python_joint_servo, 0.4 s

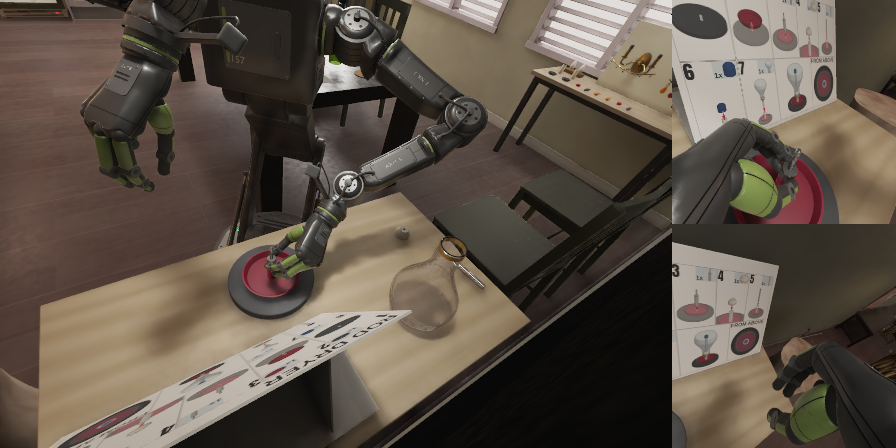R joints 110 8 -95 79 -107 90 -95, 561 12 1091, -1 -1 -100, 96 -27 0, 19, tips 15 30 124, 24 64 125, 6 64 125, -10 40 66, -21 39 59. L joints 57 63 -94 114 -5 -26 142, 479 152 837, 20 -74 -64, -96 -27 1, 13, tips 16 -35 123, 24 -62 124, 6 -64 124, -10 -40 63, -21 -39 57. Torso joints 407. Base. Camera 869 276 1379, -70 -1 -71, -15 98 13
right.servo_j([1.914, 0.137, -1.651, 1.375, -1.875, 1.567, -1.650])
right.gripper.move(0.019)
right.move_thumb(0.015, 0.030, 0.124)
right.move_index(0.024, 0.064, 0.125)
right.move_middle(0.006, 0.064, 0.125)
right.move_ring(-0.010, 0.040, 0.066)
right.move_little(-0.021, 0.039, 0.059)
left.servo_j([0.997, 1.095, -1.635, 1.987, -0.081, -0.450, 2.486])
left.gripper.move(0.013)
left.move_thumb(0.016, -0.035, 0.123)
left.move_index(0.024, -0.062, 0.124)
left.move_middle(0.006, -0.064, 0.124)
left.move_ring(-0.010, -0.040, 0.063)
left.move_little(-0.021, -0.039, 0.057)
torso.move(0.407)
base.move(0.000, 0.000, 0.000)

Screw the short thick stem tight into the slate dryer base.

right.gripper.move(0.020)
right.move_middle(0.006, 0.063, 0.126)
left.servo_j([1.042, 1.102, -1.670, 1.938, -0.050, -0.317, 2.432])
left.gripper.move(0.000)
left.move_thumb(0.018, -0.064, 0.110)
left.move_index(0.021, -0.047, 0.119)
left.move_middle(0.005, -0.047, 0.117)
left.move_ring(-0.010, -0.040, 0.058)
left.move_little(-0.020, -0.040, 0.054)
